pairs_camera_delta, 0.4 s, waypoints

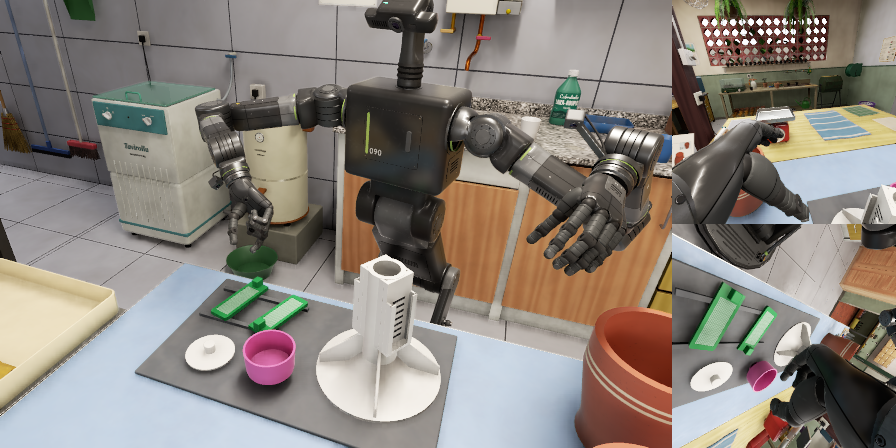R -196 42 973, -14 83 -53, 83 39 39, 17, tips 15 24 124, 15 69 125, 6 44 74, -10 40 66, -21 39 60. L 300 30 654, -67 70 24, 18 -16 97, 96, tips 15 12 123, 21 -106 124, 4 -106 125, -13 -107 122, -28 -104 102. Camera 712, 2 -88 -48

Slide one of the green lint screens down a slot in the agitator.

R: position x=+35 y=+70 z=+11 rotation rx=+5.8 ry=+25.3 rz=-6.9 grip=-1 thumb thumb_x=+0 thumb_y=+0 thumb_z=+0 index index_x=+0 index_y=+0 index_z=+0 middle middle_x=+0 middle_y=+0 middle_z=+0 ring ring_x=+0 ring_y=+0 ring_z=+0 little little_x=+0 little_y=+0 little_z=+0 | L: position x=+0 y=+0 z=+0
